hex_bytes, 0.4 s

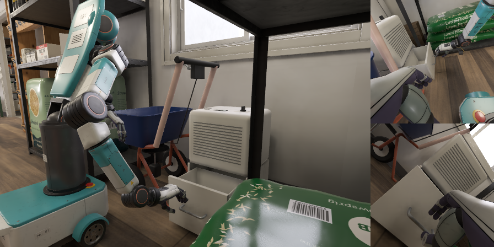R -38 474 775, 44 85 28, 52 -50 69, 37, tips 15 21 122, 21 74 123, 5 72 123, -13 74 119, -28 75 108. L -373 251 1017, -21 94 -27, -96 -14 24, 93, tips 15 10 122, 21 -103 119, 4 -105 123, -13 -106 119, -28 -102 98. Camera 682, 0 18 98, 100 1 0

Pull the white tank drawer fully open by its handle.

7E771E6D48008017FE9D28008008008008008008008008008008008008008008008018028018018007FE000800800800800800800800800800800800800800800800
